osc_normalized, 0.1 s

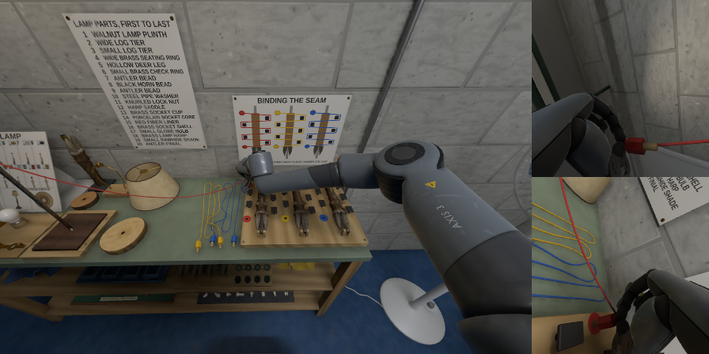R 707 65 803, 38 -20 -90, 66 74 12, 0, tips 16 38 107, 24 49 105, 6 44 69, -13 41 62. L 294 725 1566, 48 87 -12, -64 25 -73, 0, tips 18 -38 107, 24 -52 109, 6 -44 69, -13 -41 61. Base. Head 0 40. Camera 131 0 1286, 77 0 -64, 0 -100 0

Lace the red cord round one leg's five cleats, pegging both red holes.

[0.006, -0.012, 0.006, 0.000, 0.000, 0.000, 1.00, 0.000, 0.000, 0.000, 0.000, 0.000, 0.000, 0.000, 0.000, 0.000, 0.000, 0.000, 0.000, 0.002, 0.002, -0.001, 0.000, 0.000, 0.000, 0.99, 0.000, 0.000, 0.000, 0.000, 0.000, 0.000, 0.000, 0.000, 0.000, 0.000, 0.000, 0.000, 0.000, 0.000, 0.000, 0.000, 0.000]
